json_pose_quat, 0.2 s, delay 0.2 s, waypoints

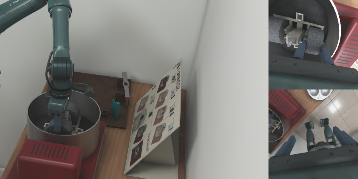R 347 20 1169, 0 -1 -100, 0 -100 1, 110. L 408 268 979, -1 0 -100, 50 -87 0, 40. Base. Camera 1137 -524 1907, -42 70 -58, 80 58 12
{"right": {"position": [0.347, 0.020, 1.169], "rotation": [0.006, 1.000, 0.000, 0.000], "gripper": 0.110}, "left": {"position": [0.408, 0.268, 0.979], "rotation": [0.001, 0.966, 0.257, -0.004], "gripper": 0.040}, "base": [0.000, 0.000, 0.000]}

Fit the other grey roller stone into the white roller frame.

{"right": {"position": [0.346, 0.020, 1.169], "rotation": [0.000, 1.000, 0.000, 0.000]}, "left": {"position": [0.408, 0.268, 0.959], "rotation": [0.000, 0.965, 0.261, -0.003], "gripper": 0.030}}
